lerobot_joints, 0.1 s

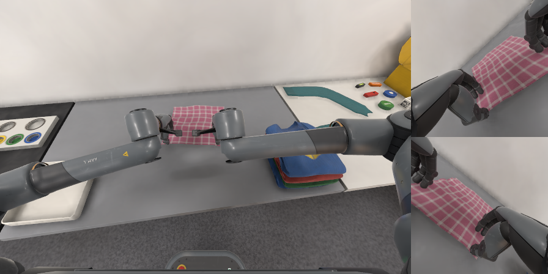R joints 69 55 -87 124 30 -75 96, 537 -46 809, 6 -2 -100, 100 1 6, 32, tips 17 23 124, 26 71 125, 6 71 125, -15 70 121. L joints 35 61 -55 128 22 -75 74, 541 146 808, 8 0 -100, -100 0 -8, 34, tips 17 -22 123, 26 -72 124, 6 -72 125, -15 -72 121. Torso joints 544. Base. Head 0 50. Camera 127 0 1295, 64 0 -77, 0 -100 0
{"right_j1.pos": 69.0, "right_j2.pos": 54.6, "right_j3.pos": -87.1, "right_j4.pos": 123.6, "right_j5.pos": 30.1, "right_j6.pos": -75.3, "right_j7.pos": 96.4, "right_grip.pos": 33, "right_thumb_x.pos": 16.7, "right_thumb_y.pos": 22.9, "right_thumb_z.pos": 123.9, "right_index_x.pos": 25.7, "right_index_y.pos": 70.9, "right_index_z.pos": 124.8, "right_middle_x.pos": 5.6, "right_middle_y.pos": 70.8, "right_middle_z.pos": 124.7, "right_ring_x.pos": -14.6, "right_ring_y.pos": 70.0, "right_ring_z.pos": 121.1, "left_j1.pos": 34.6, "left_j2.pos": 61.1, "left_j3.pos": -54.9, "left_j4.pos": 127.6, "left_j5.pos": 22.2, "left_j6.pos": -74.5, "left_j7.pos": 73.6, "left_grip.pos": 35, "left_thumb_x.pos": 16.8, "left_thumb_y.pos": -22.0, "left_thumb_z.pos": 123.4, "left_index_x.pos": 25.8, "left_index_y.pos": -72.1, "left_index_z.pos": 124.5, "left_middle_x.pos": 5.6, "left_middle_y.pos": -72.1, "left_middle_z.pos": 124.6, "left_ring_x.pos": -14.9, "left_ring_y.pos": -72.4, "left_ring_z.pos": 121.0, "t1.pos": 544.2, "forward.pos": 0.0, "left.pos": 0.0, "turn_left.pos": 0.0, "pan.pos": 0.0, "tilt.pos": 50.0}

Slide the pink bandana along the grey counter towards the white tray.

{"right_j1.pos": 69.0, "right_j2.pos": 54.5, "right_j3.pos": -87.1, "right_j4.pos": 123.6, "right_j5.pos": 30.1, "right_j6.pos": -75.3, "right_j7.pos": 96.4, "right_grip.pos": 37, "right_thumb_x.pos": 16.7, "right_thumb_y.pos": 20.0, "right_thumb_z.pos": 123.8, "right_index_x.pos": 25.8, "right_index_y.pos": 72.1, "right_index_z.pos": 124.7, "right_middle_x.pos": 5.6, "right_middle_y.pos": 71.9, "right_middle_z.pos": 124.7, "right_ring_x.pos": -15.2, "right_ring_y.pos": 73.1, "right_ring_z.pos": 121.1, "left_j1.pos": 34.6, "left_j2.pos": 61.1, "left_j3.pos": -54.9, "left_j4.pos": 127.5, "left_j5.pos": 22.2, "left_j6.pos": -74.5, "left_j7.pos": 73.6, "left_grip.pos": 37, "left_thumb_x.pos": 16.9, "left_thumb_y.pos": -20.6, "left_thumb_z.pos": 123.3, "left_index_x.pos": 26.0, "left_index_y.pos": -73.2, "left_index_z.pos": 124.5, "left_middle_x.pos": 5.6, "left_middle_y.pos": -73.1, "left_middle_z.pos": 124.6, "left_ring_x.pos": -15.0, "left_ring_y.pos": -73.4, "left_ring_z.pos": 121.0, "t1.pos": 544.2, "forward.pos": 0.0, "left.pos": 0.0, "turn_left.pos": 0.0, "pan.pos": 0.0, "tilt.pos": 49.9}
